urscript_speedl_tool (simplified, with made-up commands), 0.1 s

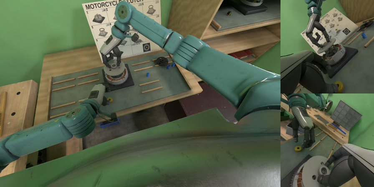R -133 410 375, 5 99 -15, -94 0 -33, 14, tips 16 26 124, 15 67 125, 6 44 64. L -159 463 226, 6 95 29, 13 28 -95, 39, tips 15 -20 124, 24 -74 125, 7 -74 125. Base. Camera 531, 0 89 46, 100 0 0

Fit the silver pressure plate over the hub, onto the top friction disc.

right: speedl(in_tool([-0.005, 0.000, 0.032, 0.00, 0.00, 0.00]), a=5)
right: rq_move(255)
right: set_thumb([0.000, 0.000, 0.000])
right: set_index([0.000, 0.000, 0.000])
right: set_middle([0.000, 0.000, 0.000])
left: speedl(in_tool([0.000, 0.000, 0.000, 0.00, 0.00, 0.00]), a=5)
left: rq_move(152)
left: set_thumb([0.000, 0.000, 0.000])
left: set_index([0.000, 0.000, 0.000])
left: set_middle([0.000, 0.000, 0.000])
set_base([0.000, 0.000, 0.00])
